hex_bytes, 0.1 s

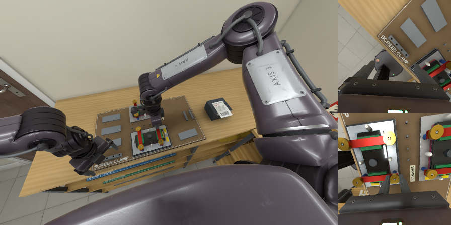R -69 541 316, 1 100 0, -25 0 97, 25. L -273 504 119, 0 100 0, 52 0 85, 110. Base. Camera 622, 0 81 59, 100 0 0

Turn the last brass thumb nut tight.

805800800803801A8AFF6800800800800800800000800800800
